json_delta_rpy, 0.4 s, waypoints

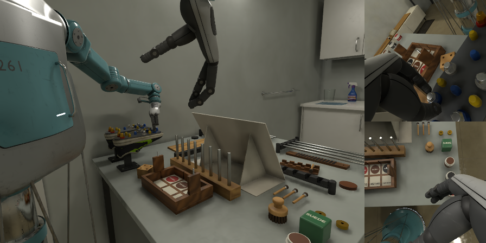R 412 -6 423, -72 23 -66, 69 19 -69, 96, tips 15 -12 123, 21 106 124, 4 106 125. L 191 645 186, 0 0 -100, -32 95 0, 12, tips 17 -28 124, 18 -65 125, 7 -44 68. Base. Camera 482 -394 416, -13 97 -18, 99 13 -4

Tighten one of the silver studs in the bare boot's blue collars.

{"right": {"position": {"x": -0.4, "y": -0.1, "z": 0.4}, "thumb": {"thumb_x": 0.0, "thumb_y": 0.1, "thumb_z": 0.0}, "index": {"index_x": 0.0, "index_y": -0.1, "index_z": 0.0}}, "left": {"position": {"x": 2.0, "y": 0.3, "z": 2.0}, "rotation": {"roll": 0.0, "pitch": 0.3, "yaw": 20.9}, "grip": 0.13, "thumb": {"thumb_x": -0.9, "thumb_y": 0.3, "thumb_z": 0.0}, "index": {"index_x": -2.3, "index_y": -0.4, "index_z": 0.1}, "middle": {"middle_x": 0.0, "middle_y": 0.5, "middle_z": 5.4}}, "base": {"forward": -0.4, "left": -0.2, "turn_left": 0.0}}
